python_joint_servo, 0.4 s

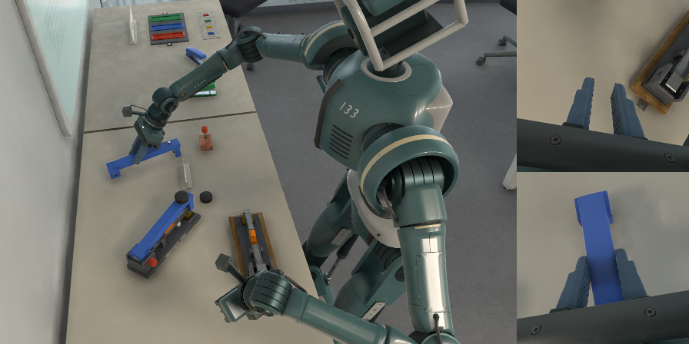R joints 64 54 -85 73 -105 35 7, 612 -359 855, 55 15 -82, 27 -96 0, 29. L joints 3 55 -3 122 -101 76 -32, 402 248 958, 29 -53 -79, -87 -49 0, 21. Torso joints 444. Base. Camera 449 821 1860, -13 -71 -69, -98 18 0
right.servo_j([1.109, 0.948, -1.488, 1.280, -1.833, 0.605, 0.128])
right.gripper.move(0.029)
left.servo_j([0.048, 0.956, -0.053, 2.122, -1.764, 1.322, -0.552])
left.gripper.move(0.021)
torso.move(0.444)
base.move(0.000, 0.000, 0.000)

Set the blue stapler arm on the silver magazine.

right.servo_j([1.198, 1.046, -1.450, 1.531, -1.797, 0.748, 0.077])
right.gripper.move(0.000)
left.servo_j([0.047, 0.956, -0.052, 2.122, -1.764, 1.321, -0.553])
